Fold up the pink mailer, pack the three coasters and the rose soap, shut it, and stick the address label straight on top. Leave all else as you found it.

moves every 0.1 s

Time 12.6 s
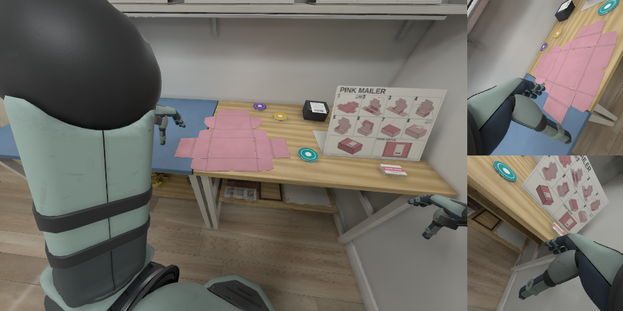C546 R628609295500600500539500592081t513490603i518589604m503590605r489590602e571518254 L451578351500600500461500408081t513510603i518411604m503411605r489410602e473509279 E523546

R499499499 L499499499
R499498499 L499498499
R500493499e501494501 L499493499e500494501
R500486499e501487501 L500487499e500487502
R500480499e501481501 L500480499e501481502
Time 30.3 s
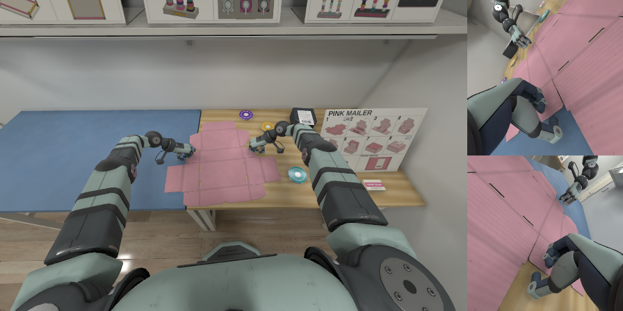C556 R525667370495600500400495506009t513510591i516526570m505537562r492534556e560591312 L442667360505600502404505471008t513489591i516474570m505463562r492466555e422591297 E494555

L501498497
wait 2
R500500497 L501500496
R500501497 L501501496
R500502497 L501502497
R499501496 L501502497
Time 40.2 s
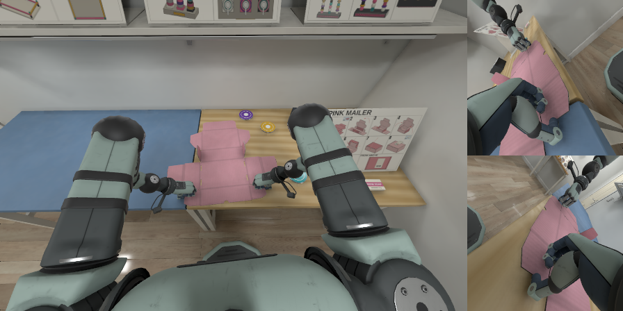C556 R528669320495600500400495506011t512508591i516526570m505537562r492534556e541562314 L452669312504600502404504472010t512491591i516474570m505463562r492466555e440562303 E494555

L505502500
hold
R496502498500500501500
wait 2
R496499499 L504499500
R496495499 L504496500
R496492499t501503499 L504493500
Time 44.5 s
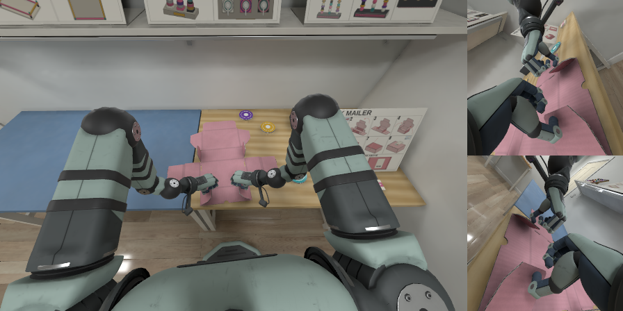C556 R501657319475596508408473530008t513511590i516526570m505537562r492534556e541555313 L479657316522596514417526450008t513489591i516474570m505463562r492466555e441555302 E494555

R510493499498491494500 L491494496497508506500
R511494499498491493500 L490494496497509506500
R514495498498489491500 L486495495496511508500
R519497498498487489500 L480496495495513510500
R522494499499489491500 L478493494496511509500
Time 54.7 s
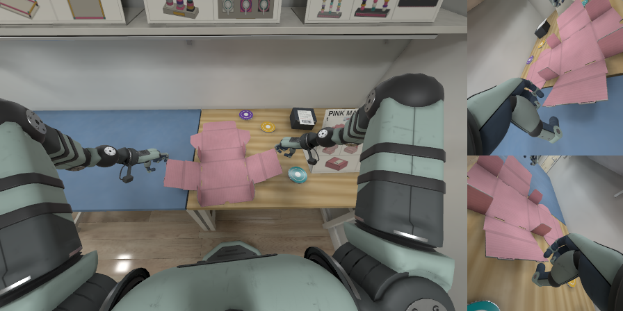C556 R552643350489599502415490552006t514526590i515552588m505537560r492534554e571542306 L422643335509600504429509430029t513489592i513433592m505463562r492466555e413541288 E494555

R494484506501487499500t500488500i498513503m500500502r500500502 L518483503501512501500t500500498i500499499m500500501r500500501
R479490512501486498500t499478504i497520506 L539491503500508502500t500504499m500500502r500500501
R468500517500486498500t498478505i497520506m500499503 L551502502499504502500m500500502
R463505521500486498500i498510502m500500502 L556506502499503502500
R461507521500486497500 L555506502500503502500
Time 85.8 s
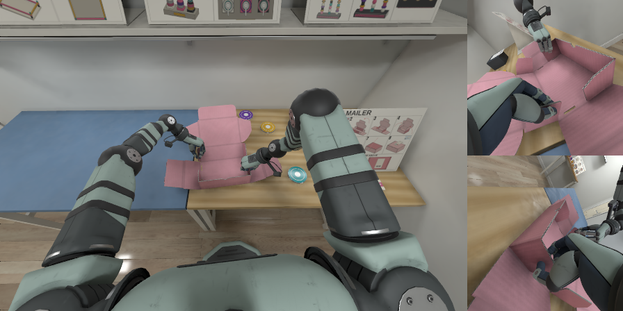C556 R514659340498599517400499491000t516528590i517540589m506538552r492536547e539552312 L459652355505595468401499483000t513468604i518458605m503457605r490456603e428584301 E494555

Lt506463476
L501500498i498522487m500513493
hold
hold
hold
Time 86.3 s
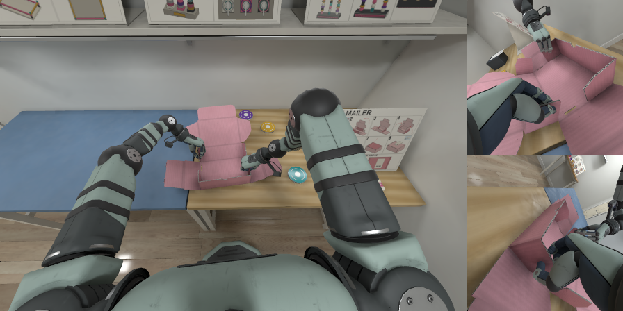C556 R514659340498599517400499491000t516528590i517540589m506538552r492536547e539552312 L459653354505595468401499483000t513466604i518457605m505457605r490457602e428584301 E494555

L502500497504500502500
L502500494508500502500
L501500492510500501500
L501501491511499501500
L501501491511500502500
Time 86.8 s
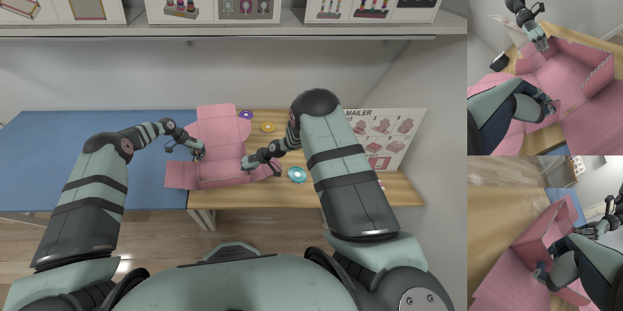C556 R514659340498599517400499491000t516528590i517540589m506538552r492536547e539552312 L460653352503598481401500483000t514466604i518457605m505457605r490457602e429570302 E494555

L501501492511500502500
L501501493512500501500e507475498
L501502492512500501500
R502507499 L501502492512500502500
L501503493512500502500
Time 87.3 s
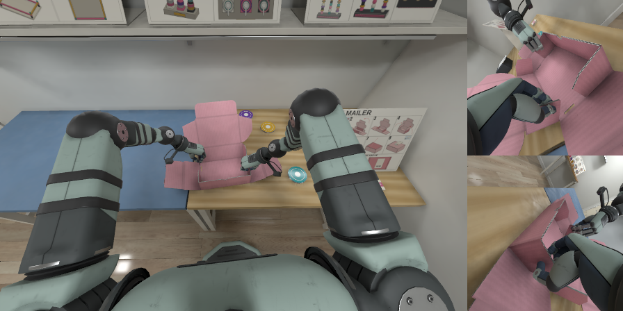C556 R514659340498599517400499491000t516528590i517540589m506538552r492536547e539552312 L460654349500600502401500483000t514466604i518457605m505457605r490457602e433557302 E494555

L502503493512500502500
L501504493511500502500
L501504493511500502500
L500504493512500502500m500513492
L501505493512500501500
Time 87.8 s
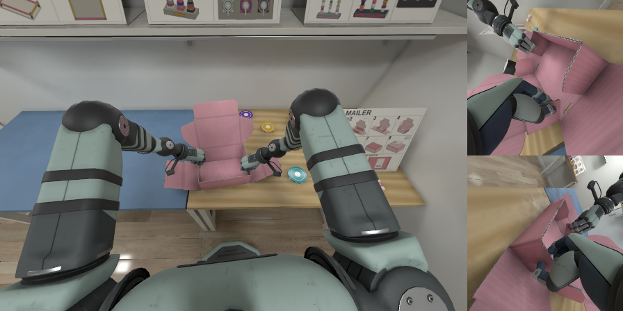C556 R514659340498599517400499491000t516528590i517540589m506538552r492536547e539552312 L460655346497598520401500483000t514466604i518457605m505457605r490457602e437551301 E494555

L501505494512500501500
L501506494512499502500
L501506494512499502500
L501506495511500502500
L500507495511500501500
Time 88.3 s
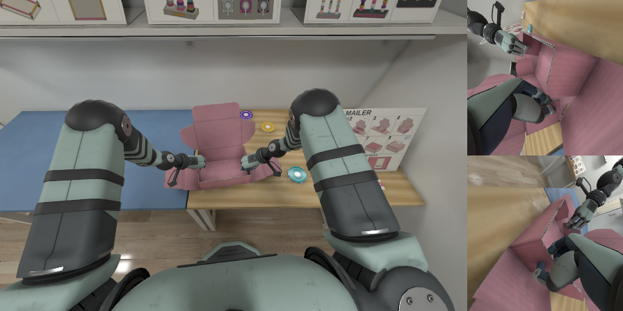C556 R514659340498599517400499491000t516528590i517540589m506538552r492536547e539552312 L461658344494590542401501483000t513466604i518457605m502457605r490457602e439551301 E494555

L500507495512500501500
L500507495512500501500
L501508496513500502500
L502508496514500502500
L501507496514500502500
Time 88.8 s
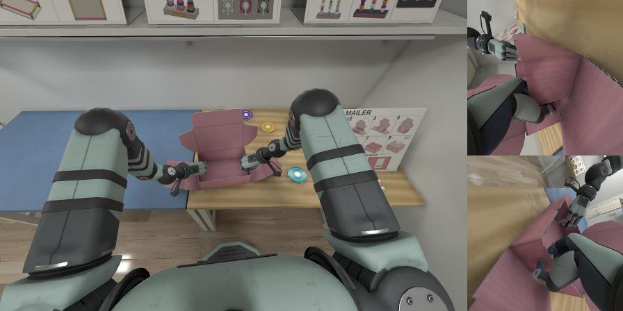C555 R514659340498599517400499491000t516528590i517540590m506538552r492536547e539552312 L461661342491578562401502484000t513466604i518457605m502457605r490457602e437557303 E494555

L501507497512500501500
L501505499510500501500t505465477r501507496
L501502500507500500500
hold
hold
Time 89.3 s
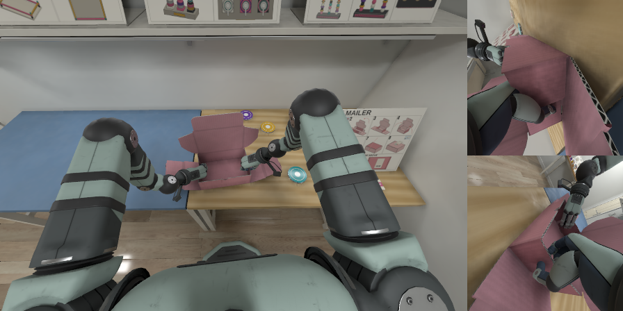C555 R514659340498599517400499491000t516528590i517540589m506538552r492536547e539552312 L461662341490569572401502484000t513466604i518457605m502457605r489457602e435563303 E494555

hold
L501503500504500500500
L501503500506500500500
L501503500505500500500
hold
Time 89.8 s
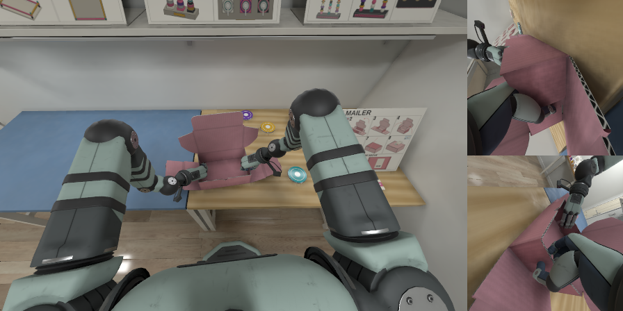C555 R514659340498599517400499491000t516528590i517540589m506538552r492536547e539552312 L461661341489567574401502483000t513466604i518457605m502457605r489457602e434564303 E494555

hold
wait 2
L501505499
L501506499
Lt504465477m502514491r502508496
hold
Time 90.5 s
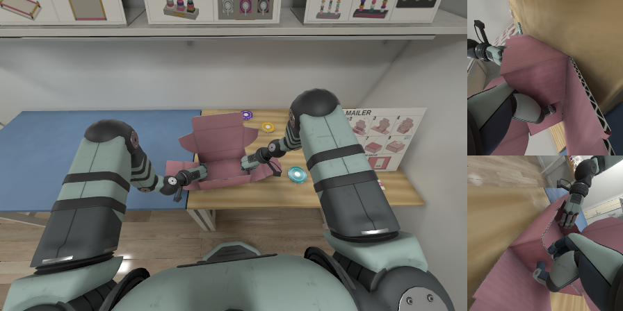C555 R514659340498599517400499491000t516528590i517540589m506538552r492536547e539552312 L461662341489567573401502483000t513466604i518457605m503457605r490457602e435564303 E494555

hold
R501502500t501513493i502490493
R502505499t500501500i500499500 L500506500
R502506499t500499500i500501500
Rt500499500
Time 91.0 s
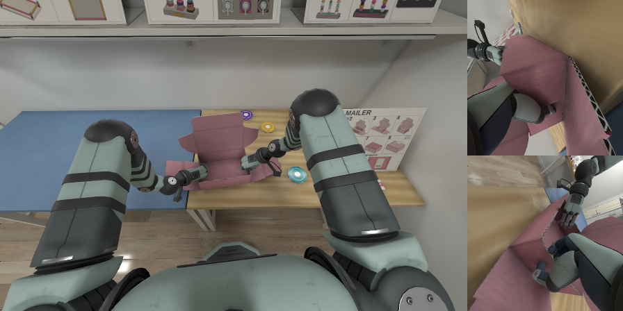C555 R514659340498599517400499491000t515527590i517540590m505538551r492536547e539552312 L461662341489567573401502483000t513466604i518457605m504457605r490458602e434564303 E494555

R502506499t500499500
Rt500499500i500501501 Lt505464476m500512493r500505498
Rt500495500i499505501
Rt499491501i498512501m500499504r500499504
Rt499489500i498515501m500497509r500498505
Rt498491501i498515501m500498510r500498506 Lr502507497
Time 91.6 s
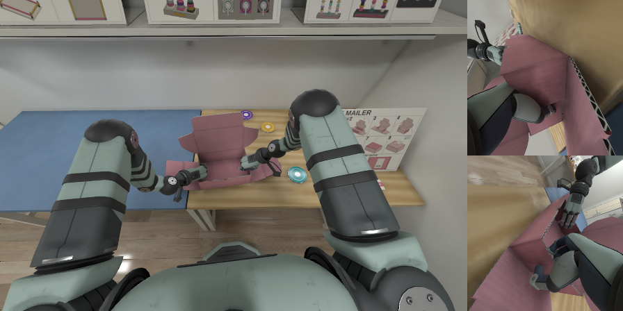C555 R514660340498599517400499491013t515519591i515551591m505538551r492535550e539552312 L461662341489567573401502483000t513466603i518457605m503457605r489457602e435564303 E494555

Rt499496500m500499515r500499504
Rt499500500m500501515r500500503
Rt500502500m500502514
Rt500503500m499502511
R504495500499500500500m499501507r500500501
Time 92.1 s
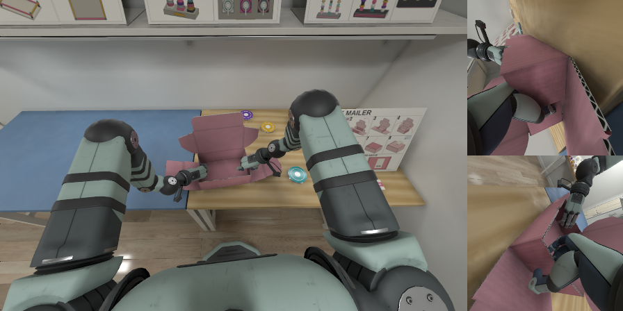C556 R514660340498599517400499491020t514516591i514560592m505538564r492534555e539553312 L461662341489567573401502483000t513466603i518457605m503457605r490457602e435564303 E494555

R505480502497500499500
R505469504496499499500m500501505
R503466504496499500500m500499499
R502475502497499500500m500499496
R501488501m500499495
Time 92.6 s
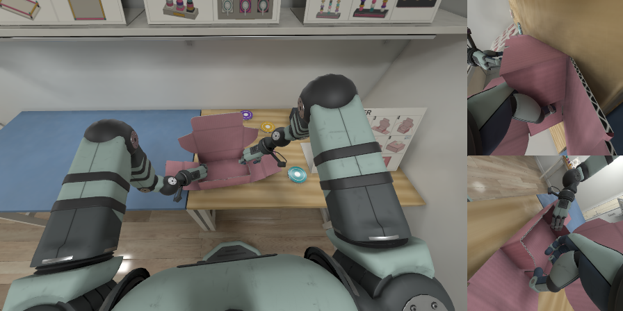C556 R516647341498599511401500490019t514518591i514561592m505538569r492534556e540543309 L461662341489567573401502483000t513466603i518457605m503457605r490458602e434564303 E494555

Rm500499496
hold
Rm500500498
R499500499m500500497
hold
Rt500498503i499503505m500499502r500500501
Rt500491510i500512511m500504518r500499511
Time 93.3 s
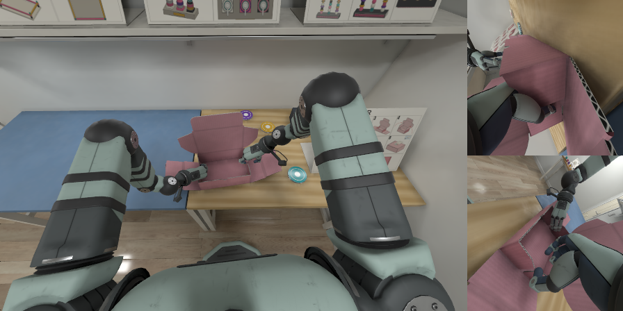C556 R516646341498599511401500490019t514518591i514561593m505537563r492534556e540543309 L461662341489567573401502483000t513466603i518457605m503457605r490458602e434564303 E494555

Rt501480513i501522512m499524536r499507532
Rt501476510i503522508m498544538r498537545
Rt500481504i504516502m496545524r498552536
Rt498490500m501530508r499545516
Rt498495498m501517500r500525502
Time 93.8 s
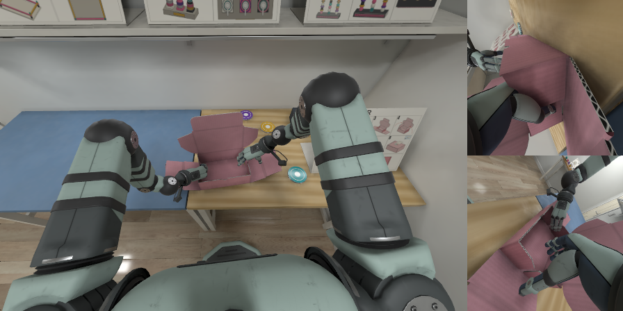C556 R516646341498599511401500490078t514492604i516588605m502578606r490571604e540543309 L461662341489567573401502483000t513466603i518457605m503457605r490458602e434564303 E494555

Rt499498499r500513498
hold
Rr500504499
hold
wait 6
R502500500500501500500t500502501m500499500
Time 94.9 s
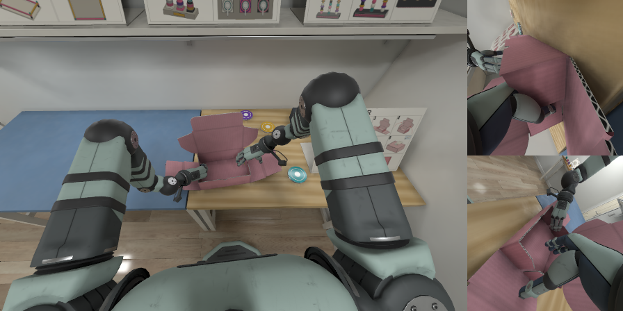C556 R516646341498599511401500490081t513490603i517589604m503590605r490590602e540543309 L461662341489567573401502483000t513466603i518457605m503457605r490458602e434564303 E494555

R515499502499503503500t500509501i500496501m500496500r500496500
R531498505498506507500t500513501i500493501m500492500r500493500
R545497508497508510500t500514501i500490501m500490501r500490500
R552497509497509511500t500512500i500490500m500489500r500489500 L501506500
R555497509497510511500t500511500i500490500m500489500r500489500
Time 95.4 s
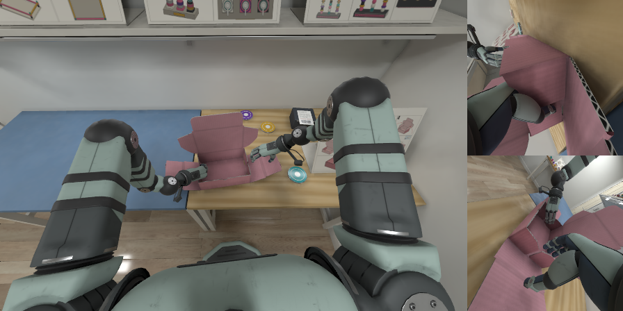C556 R530645344489599508401489499065t513503605i517580606m503581605r490582602e559547311 L461662341489567573401502483000t513466603i518457605m503457605r490458602e434564303 E494555

R554497508497511512500t500512500i500489500m500489500r500489500
R553497508497510513500t500512500i500489500m500489500r500489500
R548500507498509513500t500511500i500489500m500488500r500489500e561532483
R535509505499507514500t500503500i500489500m500488500r500488500e556542480
R521517503501505516500t500503500i500495500m500495500r500495500e547554479
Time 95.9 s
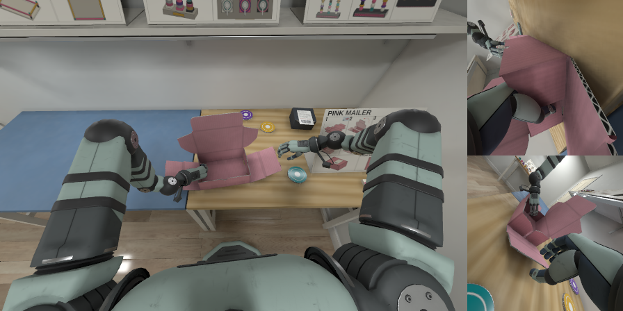C556 R556645349465593507408464518030t513520605i517562606m503562605r490563603e589562305 L461661341489567573401502483000t514466603i518457605m503457605r490458602e434564303 E494555

R508522500503503517500t500502500i500495500m500495500r500495500e532563481 Le498511501
R501522499503501515500t500504499i500497499m500499499r500497500e518561482
R499515498502501509500t501515496i500491498m500495499
Rt500500499i500499500m500499500
R497499500501500500500t500507498i500495499m500497499
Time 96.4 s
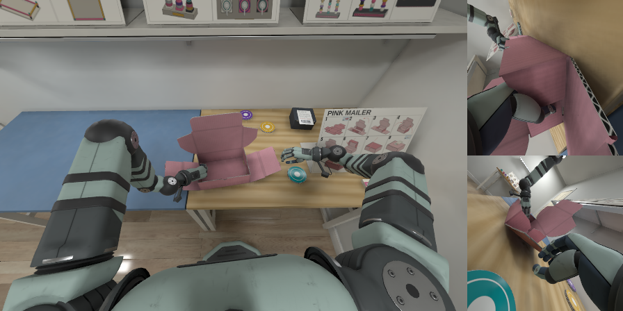C556 R559654349447584512418446519014t513528603i517553604m503556605r490558602e598584297 L461662341489567573401502483000t514466603i518457605m503457605r490458602e434564303 E494555

R497499499t499494502i500503501m500500501
hold
Rm500501501
hold
hold
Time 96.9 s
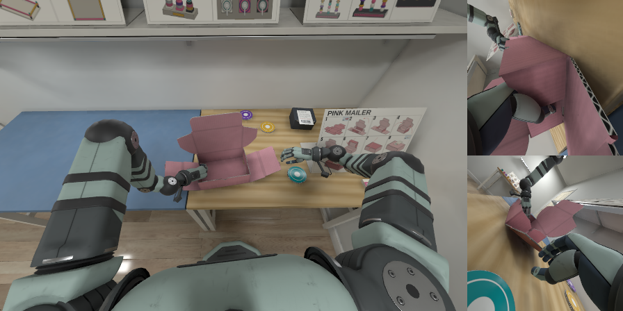C556 R559654349447584512418446519021t512523604i517556605m503556606r490557602e598584298 L461662341489567573401502483000t514466603i518457605m503457605r490458602e434564303 E494555

R497498499
R497498498
hold
hold
R498495502
